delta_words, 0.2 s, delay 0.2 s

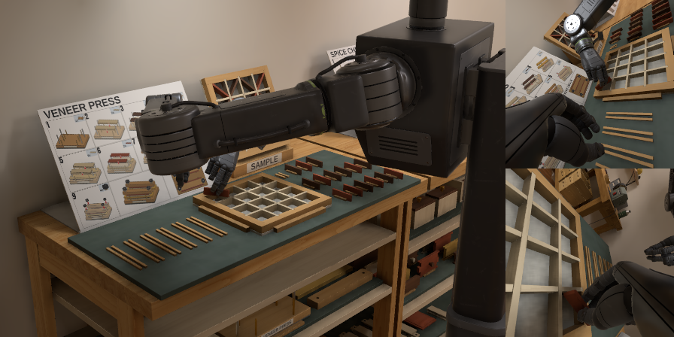R -86 648 1591, -41 91 -8, -1 -9 -100, 3, tips 11 31 105, 18 46 105, 3 46 104, -8 33 56, -18 33 51. L -151 541 1381, 0 100 0, -2 0 -100, 13, tips 13 -27 105, 20 -52 106, 5 -52 105, -8 -34 56, -18 -33 50. Base. Camera 705, 0 35 94, 100 0 0

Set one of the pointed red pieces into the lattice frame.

R right 2 down 8 away 1 tipright 1 close 3t499506498i500498499m500497498r500500500l500500500 L right 0 open 1t500500500i500500500m500500500r500500500l500500500 B500500500
